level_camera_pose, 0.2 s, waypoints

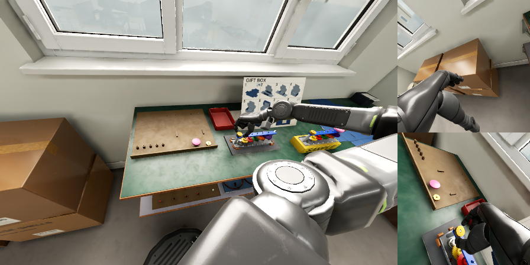R 253 455 443, 0 100 1, -72 -1 69, 17, tips 15 24 124, 16 69 125, 6 44 73, -10 40 66, -21 39 60. L -447 311 16, 0 100 0, 71 0 -70, 96, tips 15 12 123, 21 -106 124, 4 -106 125, -13 -107 122, -28 -104 102. Base. Head -46 41. Camera 559, 7 73 68, 99 -10 0
R563614361500600501428499569017t500500500i500500500m500500500r500500500l500500500 L388578254500600500571500430096t500500500i500500500m500500500r500500500l500500500 B500500500 E500500

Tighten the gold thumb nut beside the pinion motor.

R563614361500600500416500555017i500499500l501500500
